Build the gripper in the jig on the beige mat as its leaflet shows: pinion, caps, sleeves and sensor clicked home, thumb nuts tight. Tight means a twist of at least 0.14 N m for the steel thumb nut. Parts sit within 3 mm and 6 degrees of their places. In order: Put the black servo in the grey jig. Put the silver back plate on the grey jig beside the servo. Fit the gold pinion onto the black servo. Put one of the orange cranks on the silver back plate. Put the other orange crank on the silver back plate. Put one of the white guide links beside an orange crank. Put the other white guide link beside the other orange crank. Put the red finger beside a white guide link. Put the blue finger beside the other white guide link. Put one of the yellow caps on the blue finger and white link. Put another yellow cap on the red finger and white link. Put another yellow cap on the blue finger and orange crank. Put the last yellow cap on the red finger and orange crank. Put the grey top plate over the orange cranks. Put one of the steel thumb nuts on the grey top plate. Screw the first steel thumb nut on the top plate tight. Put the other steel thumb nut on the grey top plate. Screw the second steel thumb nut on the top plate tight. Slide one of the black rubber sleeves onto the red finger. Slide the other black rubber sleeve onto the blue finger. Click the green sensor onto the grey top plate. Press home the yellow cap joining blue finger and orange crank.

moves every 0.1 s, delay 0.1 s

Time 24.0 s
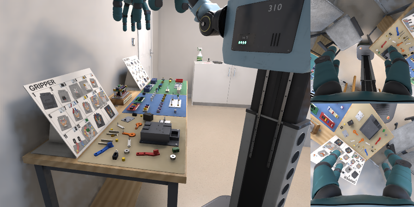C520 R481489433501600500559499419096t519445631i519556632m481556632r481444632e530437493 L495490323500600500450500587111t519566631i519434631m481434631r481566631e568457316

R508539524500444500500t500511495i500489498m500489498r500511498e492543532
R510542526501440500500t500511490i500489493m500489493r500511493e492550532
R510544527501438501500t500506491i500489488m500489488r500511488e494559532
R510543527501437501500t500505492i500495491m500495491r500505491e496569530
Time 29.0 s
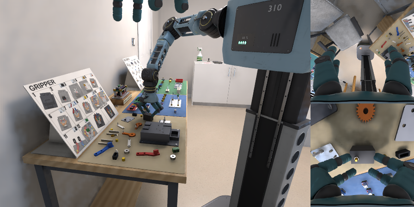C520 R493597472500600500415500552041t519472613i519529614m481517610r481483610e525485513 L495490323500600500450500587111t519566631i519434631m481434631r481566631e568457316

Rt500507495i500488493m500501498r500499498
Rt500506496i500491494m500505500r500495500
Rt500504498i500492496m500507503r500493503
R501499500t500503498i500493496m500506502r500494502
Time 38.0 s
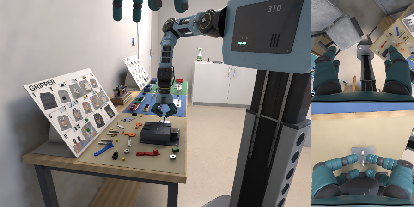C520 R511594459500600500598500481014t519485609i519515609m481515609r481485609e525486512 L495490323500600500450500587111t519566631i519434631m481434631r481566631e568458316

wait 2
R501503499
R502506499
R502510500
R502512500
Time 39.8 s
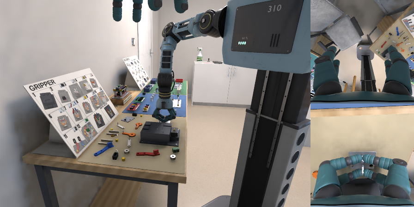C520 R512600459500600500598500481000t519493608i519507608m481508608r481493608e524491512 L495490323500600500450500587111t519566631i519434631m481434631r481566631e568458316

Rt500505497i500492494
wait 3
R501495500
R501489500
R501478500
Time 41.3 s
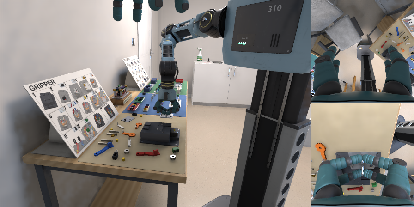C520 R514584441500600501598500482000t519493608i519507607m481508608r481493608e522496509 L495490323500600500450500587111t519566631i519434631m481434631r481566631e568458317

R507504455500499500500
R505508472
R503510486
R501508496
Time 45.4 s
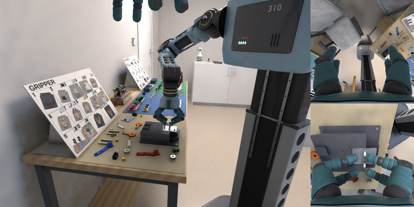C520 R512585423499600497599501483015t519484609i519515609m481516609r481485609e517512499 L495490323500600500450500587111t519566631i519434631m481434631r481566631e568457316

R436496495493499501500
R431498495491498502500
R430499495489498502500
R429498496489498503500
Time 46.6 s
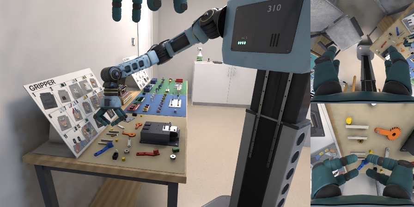C520 R452589418498596472599499488016t519484609i519516609m481516609r481484609e509517483 L495490323500600500450500587111t519566631i519434631m481434631r481566631e568457316

hold
R502505500
hold
hold
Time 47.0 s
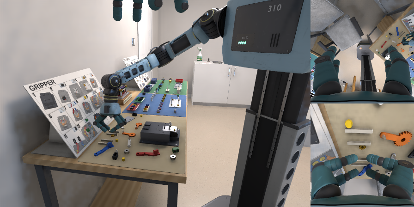C520 R452595419497596472599500487016t519484609i519516609m481516609r481484609e509519481 L495490323500600500450500587111t519566631i519434631m481434631r481566631e568457316

hold
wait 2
R502503500
R501506500
R502511500
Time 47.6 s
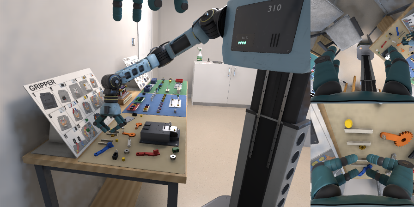C520 R452595418496596473599500487016t519484609i519516609m481516609r481484609e510519481 L495490323500600500450500587111t519566631i519434631m481434631r481566631e568457316

R501513500
R502513501
R501510501t500505500i500495500m500495500r500505500
R502506500
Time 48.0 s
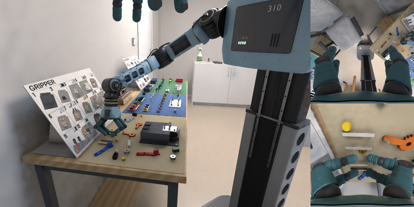C520 R452600419496596473599500487016t519484609i519516609m481516609r481484609e510521479 L495490323500600500450500587111t519566631i519434631m481434631r481566631e568457316

R502503500t500505500i500495500m500495500r500505500
R502501500t500505500i500495500m500495500r500505500
R501500500t500505500i500495500m500495500r500505500
Rt500500499i500501500m500495500r500505500
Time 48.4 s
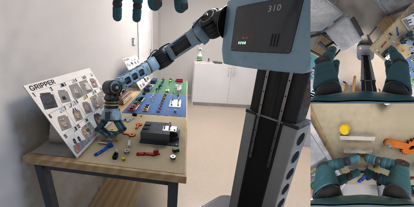C520 R452601419496596473599500487005t519490609i519511609m481510609r481490609e510522479 L495490323500600500450500587111t519566631i519434631m481434631r481566631e568457316

Rt500499500i500501500m500495500r500505500
Rt500502499i500497498m500499499r500501499
Rt500504498i500494497m500497497r500503496
Rt500504498m500497496
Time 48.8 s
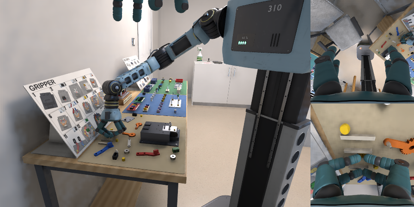C520 R452601419496596473599500487003t519491609i519510609m481506609r481494608e510522479 L495490323500600500450500587111t519566631i519434631m481434631r481566631e568457316

hold
Rr500503498
hold
R502495500
R502488500
R502475500
R504463499500499500500t500503499i500495497m500499499r500501499
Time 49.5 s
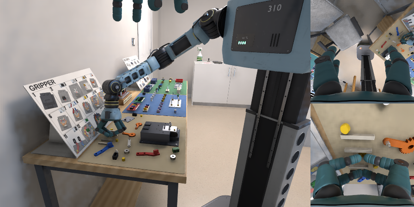C520 R452600419496596473599500487003t519491609i519510610m481506608r481494608e510521480 L495490323500600500450500587111t519566631i519434631m481434631r481566631e568457316

R512452500500497500500t500502499m500499500
R524448499500493500500m500499499
R543459498500488500500t500503498i500494496m500498499r500502499
R559476497500482499500r500503498
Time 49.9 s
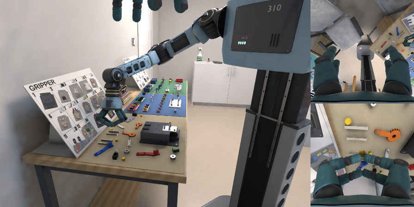C520 R455586419496596473599501490003t519491609i519510610m481507608r481493608e510516486 L495490323500600500450500587111t519566631i519434631m481434631r481566631e568457316

R571491496500474499500m500497498
R575497496500468499500
R576500495500463499500i500494495
R576500496500462499500
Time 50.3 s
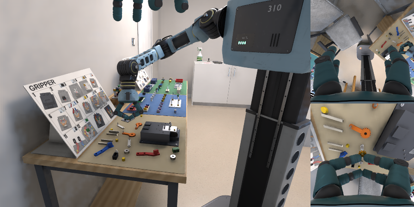C520 R479580417504596473598502521003t519491609i519510610m481506608r481494608e515509497 L495490323500600500450500587111t519566631i519434631m481434631r481566631e568457316

R576500495500462498500
R576500496500463499500
R575501496500468499500
R572502496500474499500
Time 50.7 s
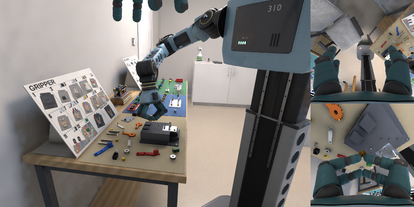C520 R504581416515596478580501560003t519491609i519510609m481506608r481494608e517509500 L495490323500600500450500587111t519566631i519434631m481434631r481566631e568457316

R560509497500482499500
R544516497500487499500
R526519498i500495497m500498499
R512517499t500502499i500496498m500499500r500501500
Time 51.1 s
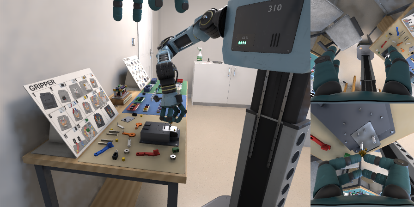C520 R522583415520596481566501575003t519491609i519510609m481506608r481494608e518512499 L495490323500600500450500587111t519566631i519434631m481434631r481566631e568457316

R505511500
hold
Rm500499499r500501499
hold
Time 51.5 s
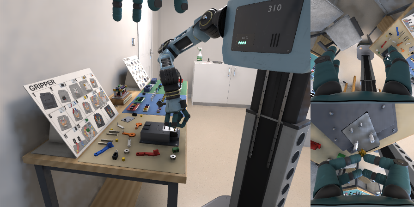C520 R525588415521596482564501577003t519491610i519510610m481507608r481493609e519514498 L495490323500600500450500587111t519566631i519434631m481434631r481566631e568457316

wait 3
R500500499501501499500
R500501499501502498500
R500501499501503498500
R500501499501503498500
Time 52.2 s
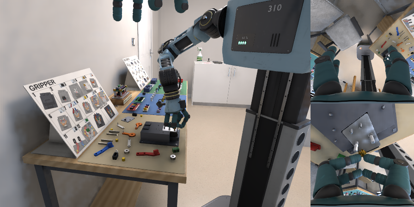C520 R525588415522596482566499576003t519491610i519510610m481507608r481493608e518515498 L495490323500600500450500587111t519566631i519434631m481434631r481566631e568457316

R501501499
R501502499
R501503500
R501503500e498499498
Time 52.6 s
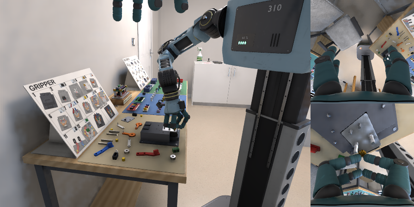C520 R525589414523596482567498574003t519491610i519510610m481507608r481493608e518515497 L495490323500600500450500587111t519566631i519434631m481434631r481566631e568457316

R501502500
hold
hold
hold
R501500500
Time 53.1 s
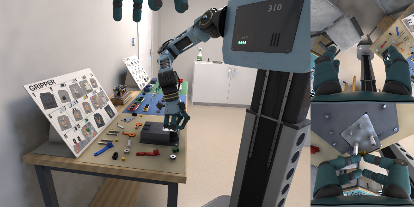C520 R525590414523596482567498574003t519491610i519510610m481507608r481493608e518515497 L495490323500600500450500587111t519566631i519434631m481434631r481566631e568457316

R501501500
R501503500
R501504500
hold
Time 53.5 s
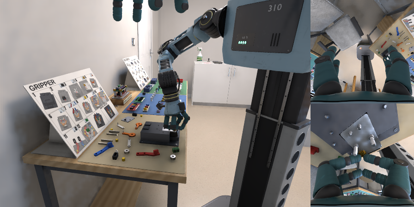C520 R525590414523596482567498574003t519491610i519510610m481507608r481493608e518515497 L495490323500600500450500587111t519566631i519434631m481434631r481566631e568457316

hold
R501499500t500503498i500496497r500502499
R501497500i500495496m500498498r500502498
Rr500503498
R501497500i500496497m500499499r500501499
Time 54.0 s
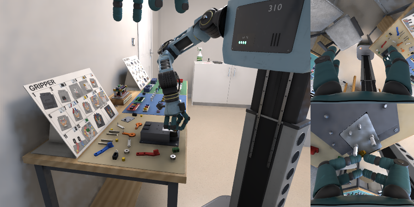C520 R525590414523596483567498574003t519491609i519510609m481507608r481493608e518515497 L495490323500600500450500587111t519566631i519434631m481434631r481566631e568457316

Rt500502499
hold
hold
hold
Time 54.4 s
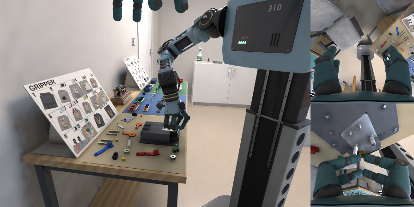C520 R525590414523596482567498574003t519491610i519510609m481507608r481493608e518515497 L495490323500600500450500587111t519566631i519434631m481434631r481566631e568457316

hold
R501501500501500501500
R501502499503500503500i500497498
R501501499t500501500i500499500m500499500r500501500
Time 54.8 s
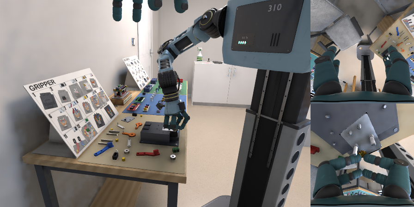C520 R524590414523596483567498574003t519491610i519510609m481507608r481493608e518515497 L495490323500600500450500587111t519566631i519434631m481434631r481566631e568457316

Rt500499500i500501500m500501500r500499500
Rt500496500i500503500m500503500r500496500
Rt500494500i500506500m500506500r500494500
Ri500504499m500506500r500494500
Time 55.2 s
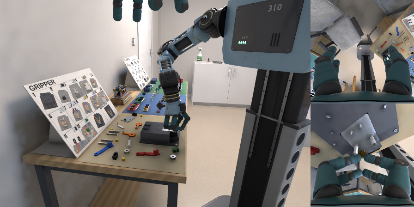C520 R524590414521597485567497574007t519489610i519512610m481508608r481491608e518516496 L495490323500600500450500587111t519566631i519434631m481434631r481566631e568457316

R502499500m500505501
Rr500497501
R501498500t500500499
R501495500
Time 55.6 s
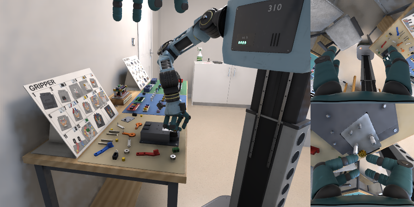C520 R525590414521597485567497574014t519485610i519515609m481514609r481486609e518516496 L495490323500600500450500587111t519566631i519434631m481434631r481566631e568457316

R500490501t500498499i500502500m500503500r500497500
R494483502501499501500t500498500
R484479504502497503500r500498500
R467482507504495505500
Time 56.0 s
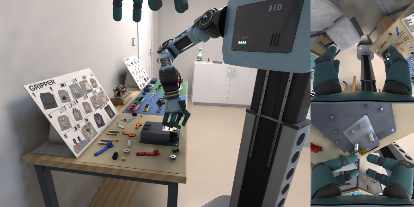C520 R523586415520597485567498575016t519484609i519516609m481516609r481484609e517515497 L495490323500600500450500587111t519566631i519434631m481434631r481566631e568457316

R452489511506493508500
R440495514509490512500
R435498515510487516500
R434499515511484519500
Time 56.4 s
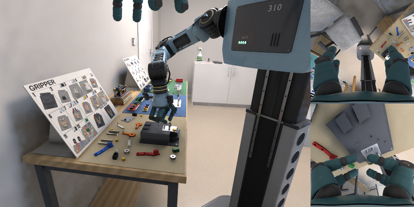C520 R504583419509599496558498582017t519484609i519517609m481517609r481483609e514511495 L495490323500600500450500587111t519566631i519434631m481434631r481566631e568457316

R434499515511483520500
R433499516510484520500
R433500516508486519500
R436504516506488517500
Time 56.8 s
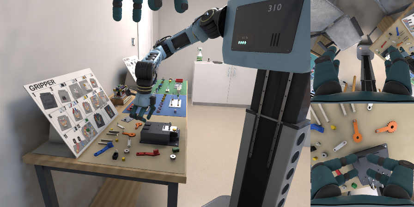C520 R480583425487599507542499591017t519484609i519517609m481517609r481483609e511511492 L495490323500600500450500587111t519566631i519434631m481434631r481566631e568457316

R442511515505490514500
R459522511503493510500
R477531506
R492530502
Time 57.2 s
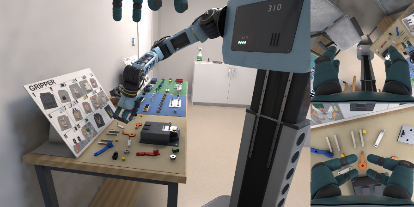C520 R464589429475597509533500594017t519484609i519517609m481517609r481483609e510513490 L495490323500600500450500587111t519566631i519434631m481434631r481566631e568457316

R499522500
R501512500
R502505500
hold
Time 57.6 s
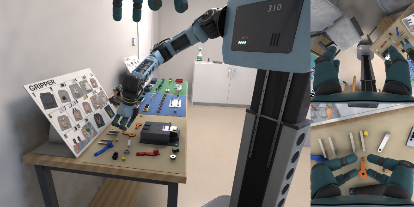C520 R463595429474596509533500594017t519484609i519517609m481517609r481483609e511515488 L495490323500600500450500587111t519566631i519434631m481434631r481566631e568457316

hold
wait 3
R501502500
R501506500
R502510500
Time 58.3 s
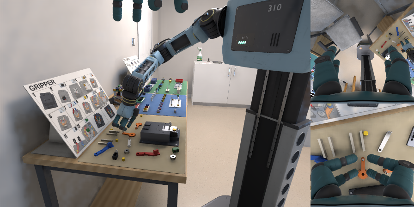C520 R463596430474596509533500594017t519484609i519517609m481517609r481483609e511515488 L495490323500600500450500587111t519566631i519434631m481434631r481566631e568457316

R502513500
R502512500
R502510500t500505500i500495500m500495500r500505500
R501506500
